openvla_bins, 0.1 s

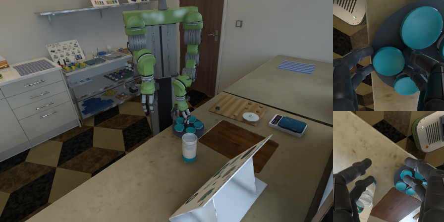R -84 -24 1022, 5 84 54, 16 -54 82, 57, tips 18 -37 146, 18 36 147, -18 36 147, -18 -36 147. L 90 56 1240, 5 84 54, 72 35 -60, 52, tips 19 34 146, 18 -34 146, -18 -34 146, -18 34 146. Base. Camera 759, -5 -84 -54

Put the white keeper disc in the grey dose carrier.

128 128 128 128 128 128 115 128 128 128 128 128 128 128 128 128 128 128 128 128 125 126 128 128 128 106 128 128 128 128 128 128 128 128 128 128 128 128 128 128 128
